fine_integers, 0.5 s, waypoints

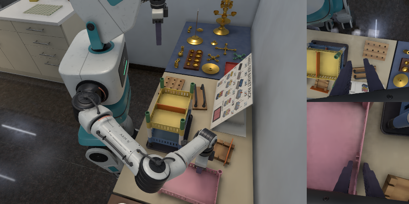R 476 -255 35, 1 0 -100, 32 95 0, 27. L 289 220 442, 0 0 -100, 0 100 0, 30. Base. Camera 316 -692 969, -6 68 -73, 100 3 -5
47573,-25477,3459,5133,30938,8,2669,28938,22005,44237,-62,-31407,1,3002,0,0,0

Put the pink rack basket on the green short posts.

47566,-25464,3959,5125,30928,17,0,28937,22009,44238,-60,-31408,2,3002,-4,0,0
